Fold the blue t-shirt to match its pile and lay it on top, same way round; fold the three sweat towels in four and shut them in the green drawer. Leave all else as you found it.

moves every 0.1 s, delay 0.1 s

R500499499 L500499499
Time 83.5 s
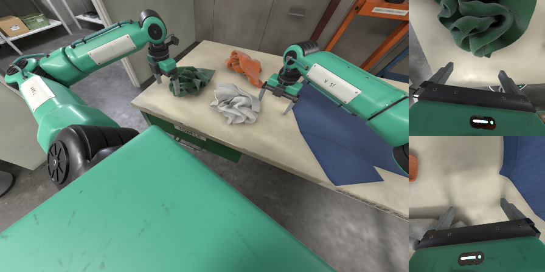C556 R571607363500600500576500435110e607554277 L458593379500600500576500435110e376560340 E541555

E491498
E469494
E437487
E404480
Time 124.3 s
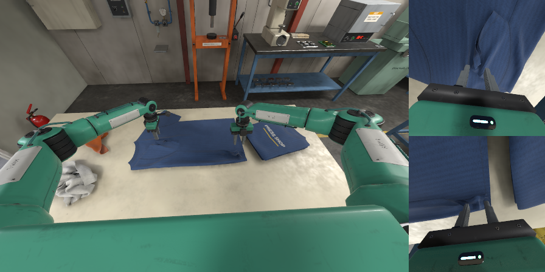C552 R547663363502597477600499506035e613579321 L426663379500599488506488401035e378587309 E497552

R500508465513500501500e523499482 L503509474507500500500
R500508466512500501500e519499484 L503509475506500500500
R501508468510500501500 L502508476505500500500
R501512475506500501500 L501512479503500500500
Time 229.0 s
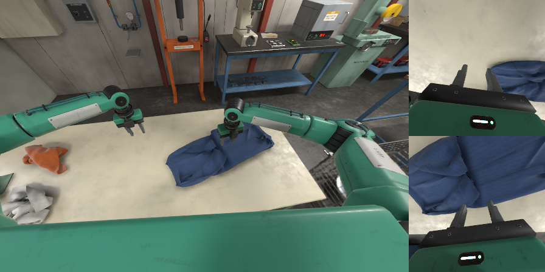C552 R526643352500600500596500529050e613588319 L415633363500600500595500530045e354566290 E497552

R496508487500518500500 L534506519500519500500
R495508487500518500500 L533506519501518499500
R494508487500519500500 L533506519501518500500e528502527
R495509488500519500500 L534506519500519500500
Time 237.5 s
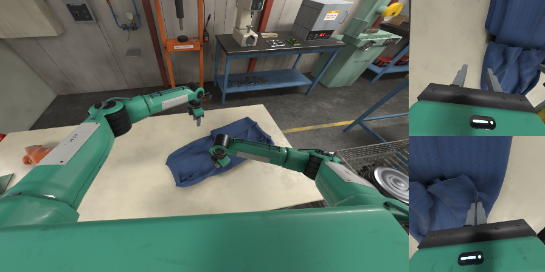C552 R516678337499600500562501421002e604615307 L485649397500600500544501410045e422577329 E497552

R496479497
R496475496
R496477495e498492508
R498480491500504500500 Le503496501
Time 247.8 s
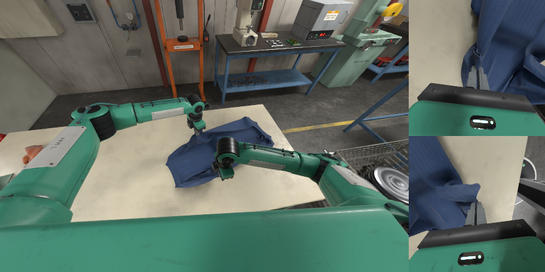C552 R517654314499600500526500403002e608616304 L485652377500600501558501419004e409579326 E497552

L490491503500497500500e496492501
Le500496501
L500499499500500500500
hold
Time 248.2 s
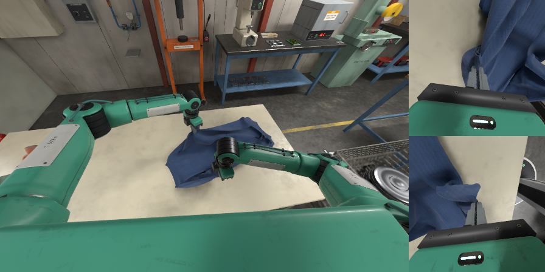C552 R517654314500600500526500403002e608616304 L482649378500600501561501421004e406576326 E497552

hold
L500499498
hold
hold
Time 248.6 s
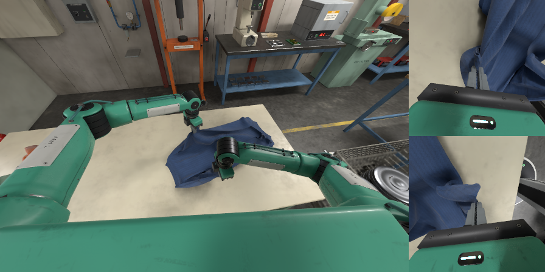C552 R517654314499600500526500403002e608616304 L482649378500600500561500421004e406577326 E497552

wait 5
R497499491500498500500 L492498505500496500500
R495499483500496500500 L484498512500492500500
R494500480500495500500 L480498514500491500500
R494500480500495500500 L479498513501491500500
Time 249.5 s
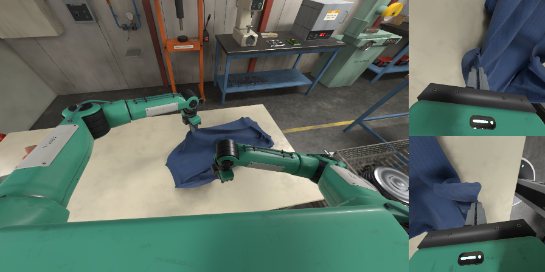C552 R516654311499600500529501404002e607617304 L479649381500600500566500425004e405577326 E497552

R494499480500495500500 L480497513501491500500
R494499480500496500500 L481497513500491500500
R494500480499496499500 L481498513500491500500
R494500480499495500500 L481499513500491500500
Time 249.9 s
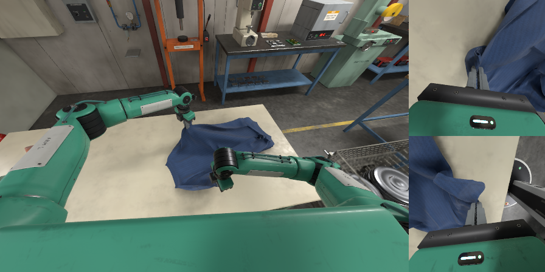C552 R513654302499600500536501407002e604619303 L470648387500600500575500434004e402577325 E497552

R495502480500495500500e494503500 L482501514500491501500
R496505480500496500500e495504499 L483504513500492501500
R496507481500496500500e495506497 L484507513501494500500
R496508481500496500500e495507496 L484509513501494500500
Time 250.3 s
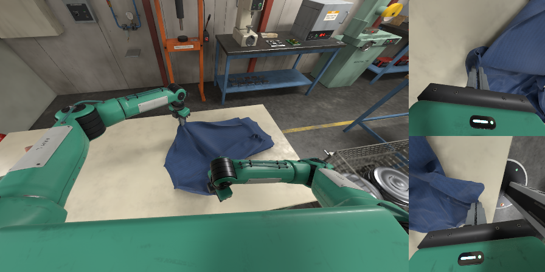C552 R511655294500600500542500409002e601622302 L462649394500600500583500445004e402577324 E497552

R496508480500496500500e495507495 L484510513500494500500
R496508480500497500500e496507495 L485510513500494500500
R497509480500497500500 L485509513501493500500
R497508482500496500500 L486509512501494501500
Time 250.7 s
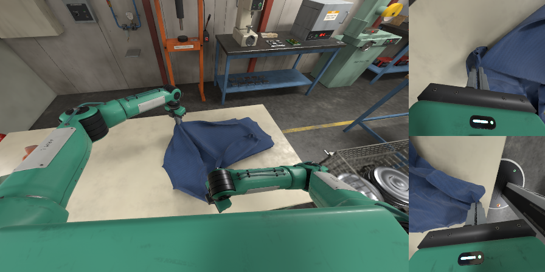C552 R510659286500600500547500412002e599625300 L455654400500600500588500452004e403579324 E497552

R498504489 L491505507
L497500502500499500500
hold
R500499499
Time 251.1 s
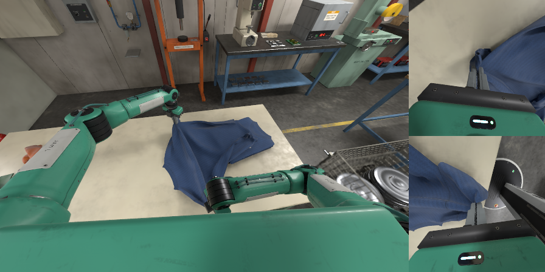C552 R509661281500600500550500414002e597627299 L451656404500600500590500457004e405581325 E497552

hold
hold
hold
hold
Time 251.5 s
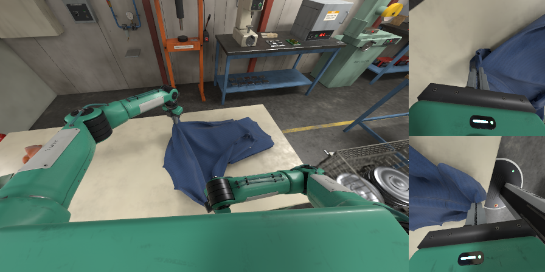C552 R509661281500600500550500414002e597627299 L452656404500600500591500457004e405581325 E497552

hold
hold
hold
hold
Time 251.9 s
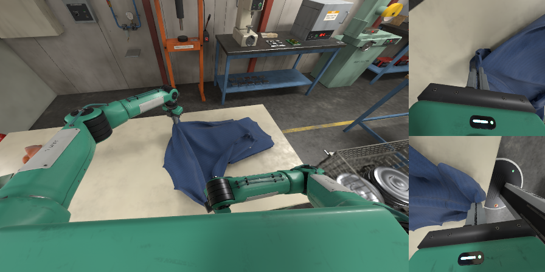C552 R509661281500600500550500414002e597627299 L451656404500600500591500457004e405581325 E497552

hold
hold
R502506498 L501507500500503500500
R503513497500499500500 L503515502500506500500
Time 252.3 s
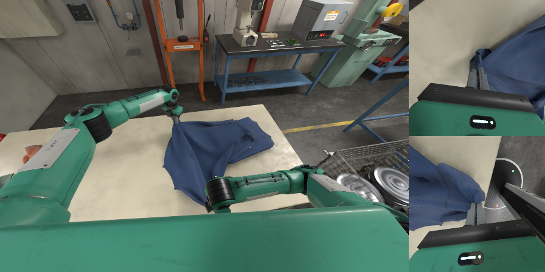C552 R509661281500600500550500414002e597627299 L451656404500600500591500458004e405581325 E497552

R504515497 L504518502501506500500
R505515498500499500500 L504517503501506500500e516507502
R505515498 L502517503500507500500
R504515497500499500500 L503517503500507500500
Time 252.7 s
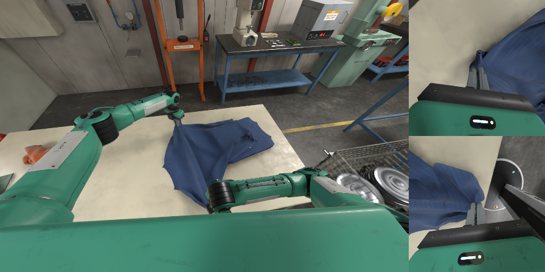C552 R510668280500600500551500414002e600628296 L453664405500600500586500449004e410584325 E497552

R504515497e507498497 L503518502501507500500
R504514497500499500500e507497498 L503517502501507501500
R504514498e507499497 L502517502500506501500
R504513497500499500500 L503516502500506500500
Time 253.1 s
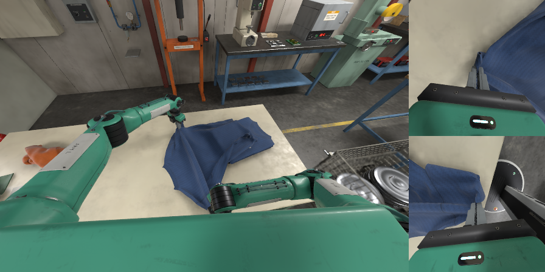C552 R512674279500600500552500415002e603628294 L454672407500600501580501440004e418588326 E497552

R502508498 L502509501501504500500
hold
hold
hold
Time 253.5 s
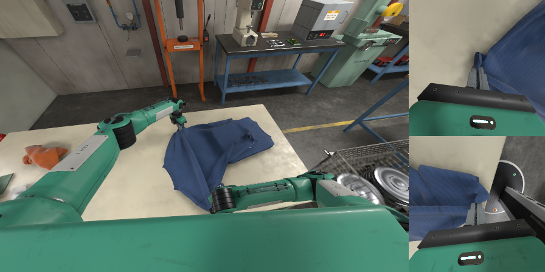C552 R513678279500600500553500415002e605628292 L455677408499600501577501436004e422591325 E497552

hold
R500499499500500500538 L500499499500500500536
R500499498
L499498500
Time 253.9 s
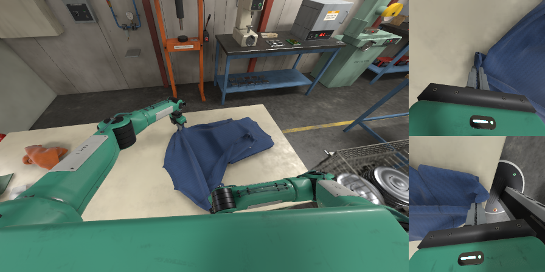C552 R513678279500600500553500415004e605628292 L455677408500600501577501436012e423591326 E497552

R500499498
R501499498 L499498500
R501498498 L499498500
R500496498 L498495500
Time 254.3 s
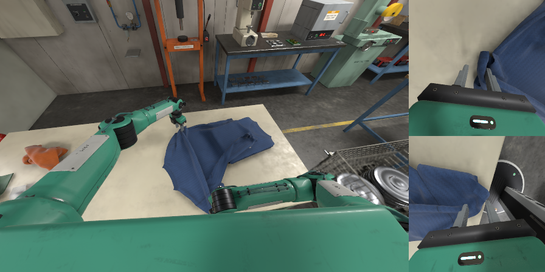C552 R513678278500600500553500415040e605628292 L454676409500600501577501436040e424591326 E497552

R500492498 L497492501
R501486498 L496487502
R501480497 L495482503
R501477497 L494479504
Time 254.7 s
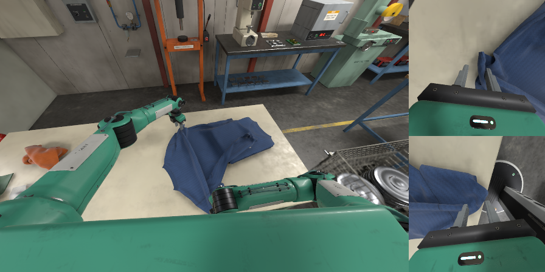C552 R514674278500600500553500415040e605628293 L454673410500600501577501436040e423589326 E497552

R502478498500498500500e500493509 L493480502
R512482506501493500500e512483511 L484482493500496500500
R522487514500487500500e525474510 L473486482500491500500
R526488518500484500500e532469508 L468488476500489499500e450491489
